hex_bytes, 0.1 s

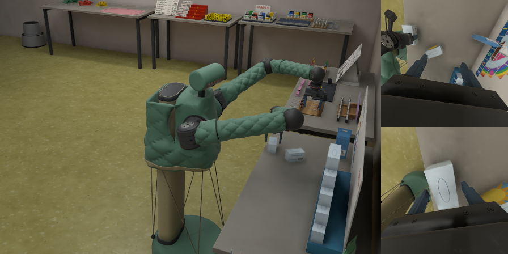R 566 1268 2288, 0 100 0, 97 0 -25, 79. L 768 985 2226, 0 100 0, 92 0 -39, 79. Base. Camera 1334, 0 46 89, 100 -1 0

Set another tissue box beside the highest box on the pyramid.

7FF7FB866800800800479800800800800800800475800800800
